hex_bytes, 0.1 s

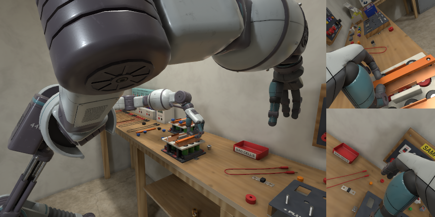R 376 152 551, 0 100 0, 78 0 62, 119, tips 21 -14 152, 30 130 154, 6 130 155. L 171 373 952, -1 100 -8, -62 6 78, 4, tips 26 -39 133, 28 -72 135, 8 -56 79. Base. Camera 464, -1 20 98, 100 3 0

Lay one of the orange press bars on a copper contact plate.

8008008008008008000008008008008008008008008008007FC80282D800800800FFF800800800800800800800800800800800800
